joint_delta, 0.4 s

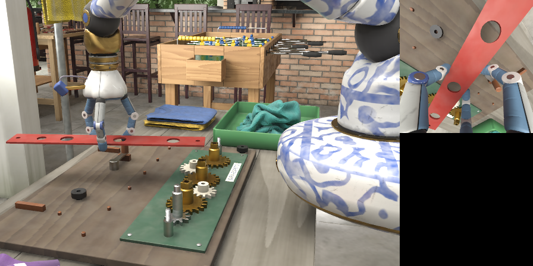R joints -27 57 -46 85 46 59 46, 598 -7 112, 0 2 -100, 22 -98 -2, 60, tips 0 -41 149, 32 19 147, -32 18 147. Torso joints 569. Base. Camera 170 784 397, 26 -92 -30, -96 -27 0

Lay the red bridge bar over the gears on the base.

R508420564607429436188485t500513497i495491498m505492498
